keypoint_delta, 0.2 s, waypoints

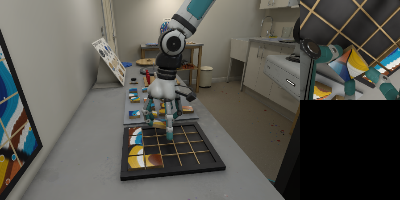R 21 307 509, -15 99 -6, -98 -14 13, 48, tips 0 -30 147, 106 -35 134, 18 27 147, -19 27 147, -109 -35 133. Camera 364, -2 41 91, 100 4 0

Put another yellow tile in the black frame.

R486501445480498503508498487t500503499i500500500m500497499r502498499l499500499
